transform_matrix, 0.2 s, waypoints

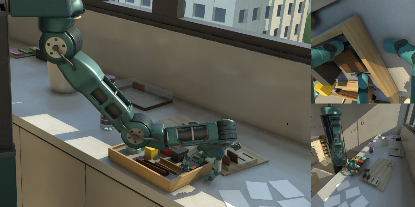R 529 -70 908, -18 37 -91, -57 -80 -21, 69, tips 0 -42 152, 38 22 153, -37 21 153. Base. Camera -145 -1353 1663, 34 87 -35, 94 -34 7
matrix: 0.803 -0.569 -0.180 0.529 -0.482 -0.796 0.366 -0.070 -0.351 -0.207 -0.913 0.908; gripper: 0.069; thumb: 0.000 -0.042 0.152; index: 0.038 0.022 0.153; middle: -0.037 0.021 0.153
base: 0.000 0.000 0.000

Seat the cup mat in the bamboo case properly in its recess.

matrix: 0.796 -0.578 -0.179 0.529 -0.493 -0.791 0.363 -0.070 -0.351 -0.201 -0.914 0.906; gripper: 0.052; thumb: 0.000 -0.027 0.153; index: 0.039 0.023 0.152; middle: -0.026 0.015 0.153
base: 0.000 0.000 0.001
